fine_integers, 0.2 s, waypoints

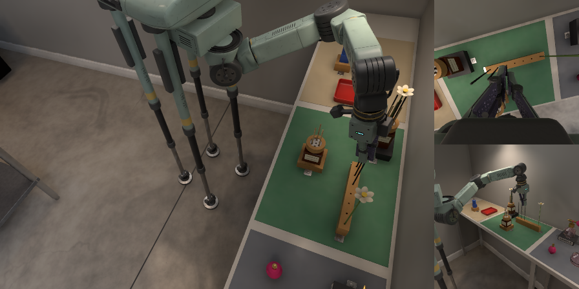R 757 -59 189, 21 0 -98, 8 -100 1, 3. Base. Camera 830 -571 868, -47 36 -81, 73 68 -12
75721,-5856,18922,31163,1203,3297,268,0,0,0

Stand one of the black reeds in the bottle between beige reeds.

75722,-5852,20486,31157,1180,3298,1,-9,-9,0
